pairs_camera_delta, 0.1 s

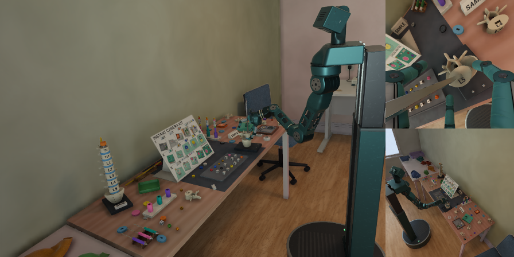R 358 26 1948, -40 75 53, 89 46 3, 101, tips 0 -59 152, 52 30 153, -50 29 153. Base. Camera 841, -12 -94 -33

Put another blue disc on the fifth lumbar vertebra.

position x=-2 y=-15 z=-5 grip=-1 thumb thumb_x=+0 thumb_y=-1 thumb_z=+0 index index_x=+0 index_y=+0 index_z=+0 middle middle_x=+0 middle_y=+1 middle_z=+0 | base forward=+0 left=+0 turn_left=+0.0
